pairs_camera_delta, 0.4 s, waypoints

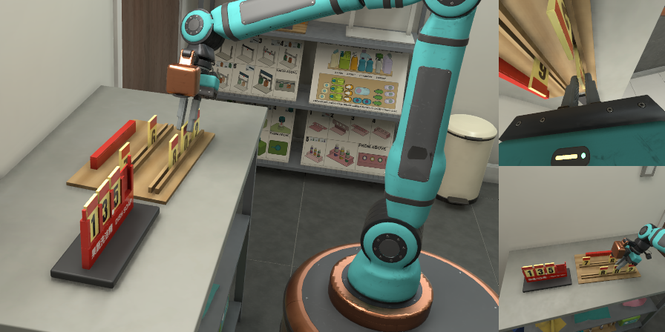R -146 -92 1441, -18 98 -4, 97 17 -17, 13. Camera 673, 8 -88 -46

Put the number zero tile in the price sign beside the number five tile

position x=+1 y=-7 z=-4 grip=-13
